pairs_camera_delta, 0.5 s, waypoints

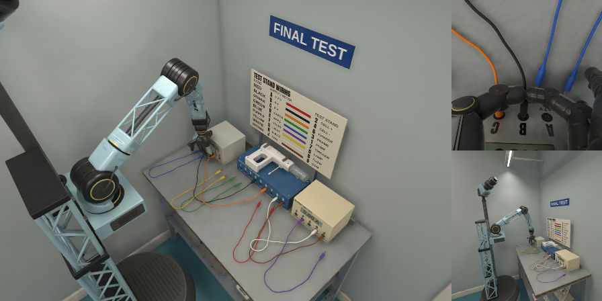R -124 23 1845, 5 71 70, -62 -53 58, 0, tips 0 -13 158, 30 95 176, 0 7 160, -30 95 176. Camera 1326, -4 -72 -69

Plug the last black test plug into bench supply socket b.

position x=+6 y=-5 z=+1 rotation rx=+1.2 ry=-0.9 rz=-3.1 thumb thumb_x=+0 thumb_y=+6 thumb_z=-3 index index_x=+0 index_y=+0 index_z=+0 middle middle_x=+0 middle_y=-9 middle_z=-5 ring ring_x=+0 ring_y=+0 ring_z=+0
